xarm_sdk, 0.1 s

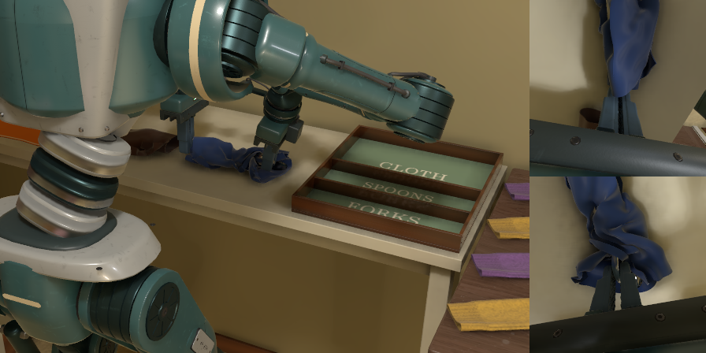R 401 -144 26, 18 24 -95, 98 -1 19, 8. L 399 34 26, -1 0 -100, -100 6 1, 3. Base. Camera -886 -650 719, 82 33 -46, 38 -93 1
right.set_servo_cartesian([401.1, -143.9, 25.9, 168.9, -13.9, 92.3])
right.set_gripper_position(62)
left.set_servo_cartesian([399.0, 33.8, 26.4, 179.2, 0.1, -93.5])
left.set_gripper_position(20)
base.move(0.0, 0.0, 0.0)

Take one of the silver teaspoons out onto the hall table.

right.set_servo_cartesian([400.7, -143.8, 26.0, 168.9, -14.0, 92.3])
right.set_gripper_position(42)
left.set_gripper_position(28)
base.move(0.0, 0.1, 0.0)
